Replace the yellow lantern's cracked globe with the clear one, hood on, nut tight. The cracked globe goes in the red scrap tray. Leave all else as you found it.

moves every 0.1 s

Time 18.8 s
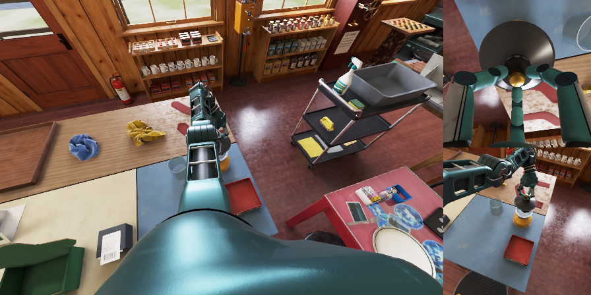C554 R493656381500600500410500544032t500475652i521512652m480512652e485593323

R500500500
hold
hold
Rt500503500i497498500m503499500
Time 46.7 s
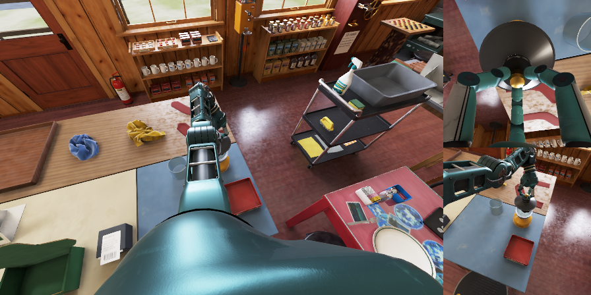C554 R493656381500600500410500543025t500479652i518510652m482510652e485594323

R500500500500478500500t500516492i479488488m521488487
R500500500500463500500t500517491i478487486m522487486
R500500500500451500500t500515492i480489488m519489488
R500499500500446500500m518489489
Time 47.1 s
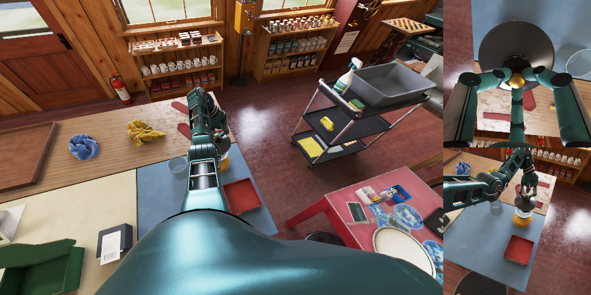C554 R493657381499600500400499502019t500482651i515509651m485509651e485609315

R500499500500444500500t500515492
R500500500501444500500t500516492
R500499500501445500500i480488487m519489488
R500499500501445500500
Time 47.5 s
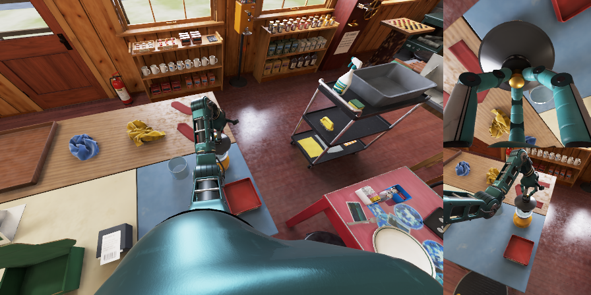C554 R493657381500600500431500427019t500482651i515509651m485509651e488621306

R500499500501448500500
R501499501501467500500
hold
hold
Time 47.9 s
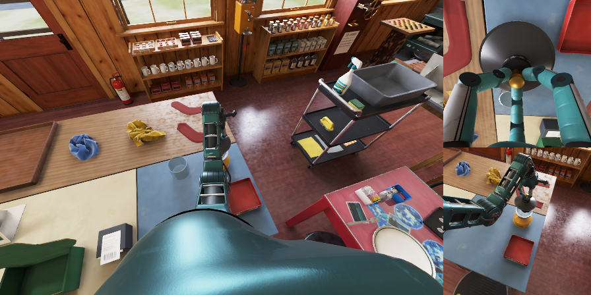C554 R493657381500600501485501401019t500482651i515509651m485509651e492625303

hold
R500499500t500512494i485490491m515491492
R500499500499503500500t500504498i495497497m505497497
R500498501499512500500t500499500i501500500m499500500
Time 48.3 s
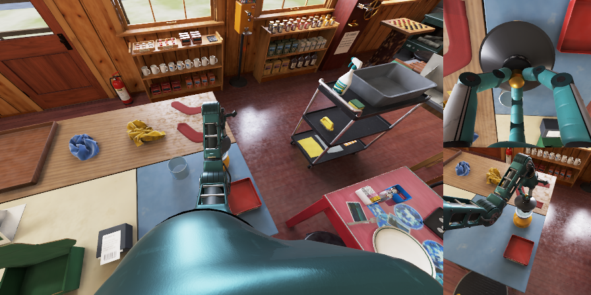C554 R493657381500600500483500401020t500481651i516509651m485509651e492624303

R500498501500523500500t500499500
R500498500500537500500t500498500i501501500m499501500
R500500499499549500500t500498500i501501500
R500500500499555500500t500497499i502501499m498501499
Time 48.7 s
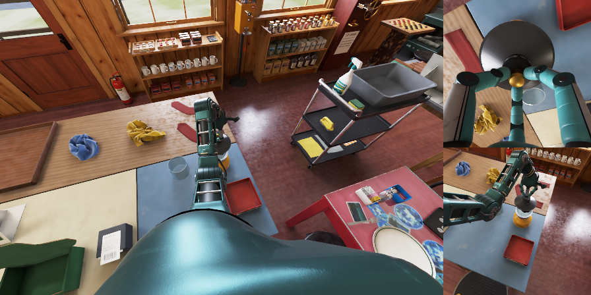C554 R493656381499600500437499423025t500479652i518510652m482510652e489621306

R500500500500556499500t500498500
R499500500500556499500t500499500
R500500500500554499500t500499501i501501501m498501501
R500499501500548499500t500499501i502501501m498501501
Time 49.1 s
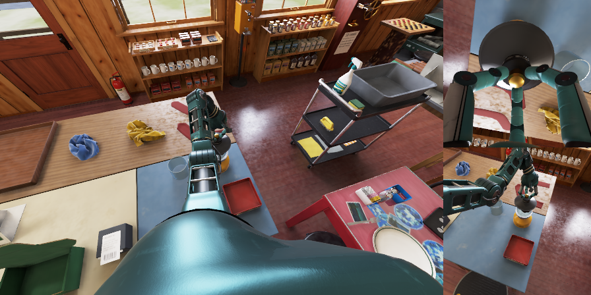C554 R493656381500600500400500495029t500477652i519511651m481511651e485609315

R500500501500543500500i502501501m498501501
R500500500500535500500t500499501
R501499499499520500500t500499500m499501501
hold
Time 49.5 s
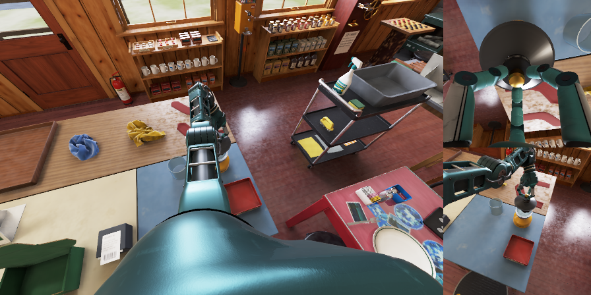C554 R493656381501600500410500543032t500475653i521512652m479512652e485593323

hold
hold
Rt500504500i498499501m504498500
R500501500t500505500i497498501m505497500
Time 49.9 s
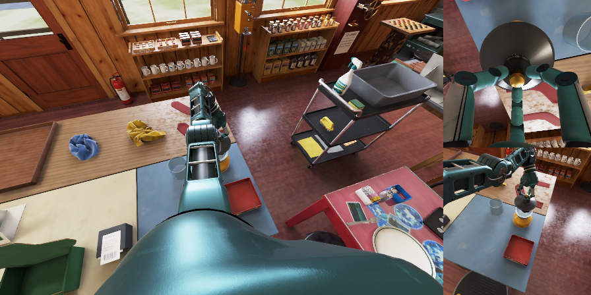C554 R493656381500600500410500544030t500477652i521512653m480512653e485593324

R500502500500499500500t500505500i496498500m505497500
R500501500500497500500t500503499i496497498m504498498
R499501500500489500500t500511495i485491492m515492492
R499500500500478500500t500511495m515491492
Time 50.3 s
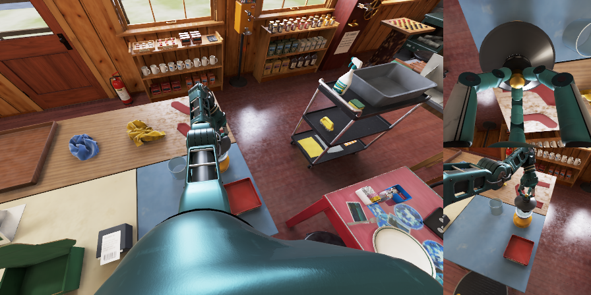C554 R493657381500600500405500533020t500482651i516509651m484509652e485596322

R499500500500463500500t500512495i485492493m516491492
R500500500501451500500t500512494i485491491m516491491
R500499499501446500500t500513494i483490491m517490491
R500499499500444500500t500514493i482489489m518489489
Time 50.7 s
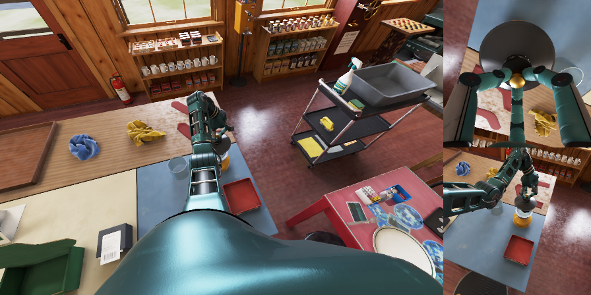C554 R493657381500600500408500462019t500482651i516509651m485509652e485613312

R500500499500444500500t500515492i480489488m520488487
R500500499500444500500t500516492m521488487
R500499499500444500500
R500499500501449500500
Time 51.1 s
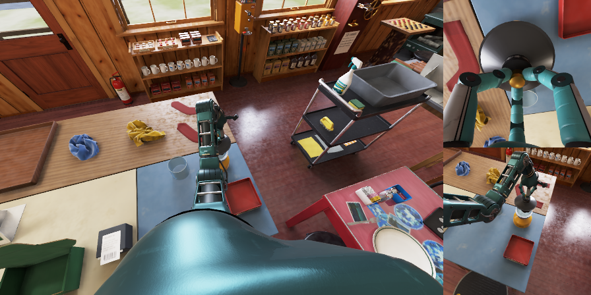C554 R493657381500600499457500410019t500482651i516509651m485509651e490623304

R501499500501468501500
hold
R500499500500498500500
Rt500512494i483490490m517490490
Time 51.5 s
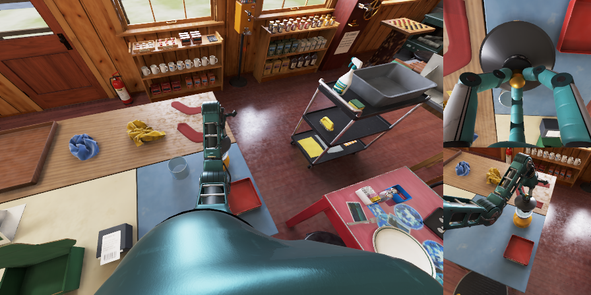C554 R493657381500600500485500401019t500483651i516509651m485509651e493624303

Rt500509496i487492493m513492493
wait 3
R501499500
hold
hold
Rt500505498i493496497m507496497
R501498500500502500500t500499500i499500500m501500500
R500498500500511500500i501500500m499500500
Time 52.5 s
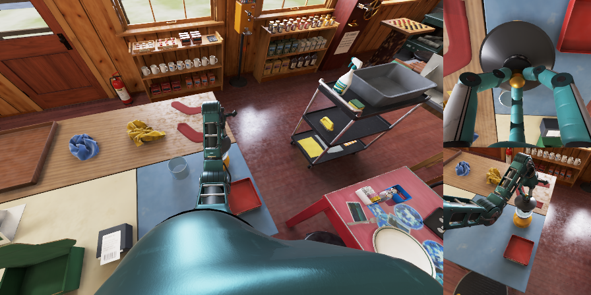C554 R493656381500600500484500401021t500481652i516509652m484509652e493624303

R500498500500523500500t500499500i501501500m499501500
R500499500500538500500t500498499i502501499m499501499
R500500499499549500500t500497499i502501499m498501499
R499500500500554500500t500498500
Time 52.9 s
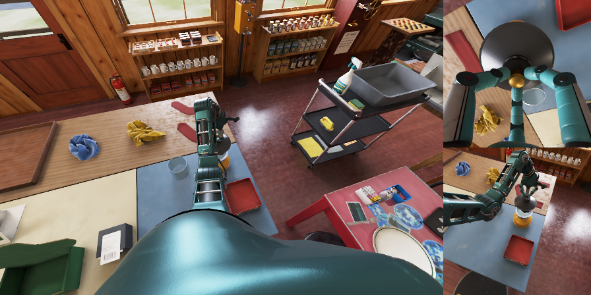C554 R493656381499600500436499423026t500479651i518511651m481511652e488621306

R499500501500555499500
R499500501500556499500t500499501i501501501m499501501
R500500500500555500500t500499501m498501501
R500500500500549500500t500498501i502501501
